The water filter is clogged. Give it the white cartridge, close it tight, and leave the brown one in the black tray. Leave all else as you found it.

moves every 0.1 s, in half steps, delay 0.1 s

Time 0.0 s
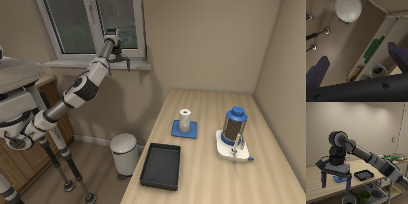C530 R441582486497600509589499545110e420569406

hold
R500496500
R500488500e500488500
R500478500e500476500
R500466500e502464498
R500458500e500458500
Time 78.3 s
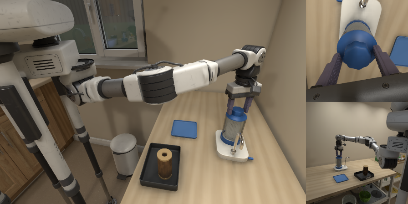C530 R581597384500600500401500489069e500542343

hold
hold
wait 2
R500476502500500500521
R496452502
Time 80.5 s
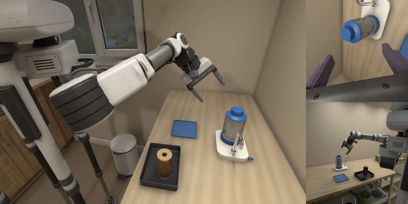C530 R553573385561579498421561489090e465535313

hold
hold
hold
hold
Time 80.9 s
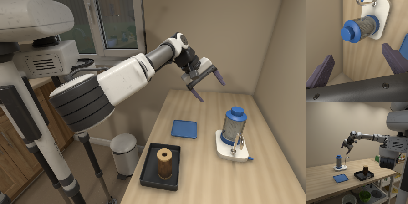C530 R553573385561579498421561489090e465535313

hold
hold
hold
hold
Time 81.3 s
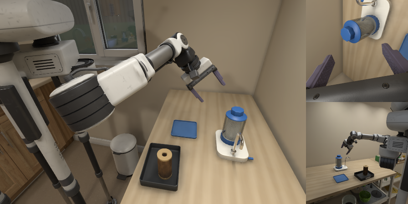C530 R553573385561579498421561489090e465535313

done
